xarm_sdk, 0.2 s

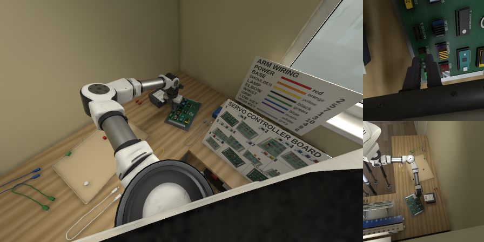R 777 -108 62, 0 0 -100, -64 -77 0, 11. Base. Head -15 55. Camera 240 -19 688, 56 -15 -82, -26 -97 0
arm.set_servo_cartesian([777.2, -107.6, 61.8, 179.9, 0.2, -40.0])
arm.set_gripper_position(83)
base.move(0.0, 0.0, 0.0)
head.move(-15.0, 54.9)

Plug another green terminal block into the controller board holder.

arm.set_servo_cartesian([777.1, -107.5, 57.0, 180.1, -0.3, -39.5])
arm.set_gripper_position(0)
